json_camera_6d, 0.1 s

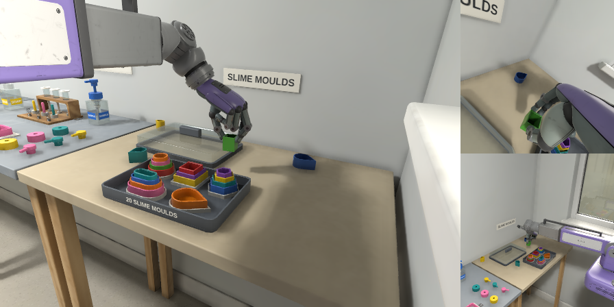R 1 -43 648, 2 88 48, 95 14 -29, 25, tips 15 27 122, 24 67 123, 7 67 122, -8 29 68, -17 30 60. Base. Camera 293, 3 -93 -37
{"arm": {"position": [0.001, -0.043, 0.648], "rotation": [0.323, -0.461, 0.826, 0.946, 0.143, -0.290], "gripper": 0.025, "thumb": [0.015, 0.027, 0.122], "index": [0.024, 0.067, 0.123], "middle": [0.007, 0.067, 0.122], "ring": [-0.008, 0.029, 0.068], "little": [-0.017, 0.030, 0.060]}, "base": [0.000, 0.000, 0.000]}

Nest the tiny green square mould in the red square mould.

{"arm": {"position": [-0.049, -0.027, 0.607], "rotation": [0.393, -0.441, 0.807, 0.919, 0.172, -0.354], "gripper": 0.011, "thumb": [0.015, 0.035, 0.120], "index": [0.024, 0.063, 0.122], "middle": [0.006, 0.063, 0.121], "ring": [-0.008, 0.029, 0.065], "little": [-0.016, 0.031, 0.060]}, "base": [0.000, 0.000, 0.000]}
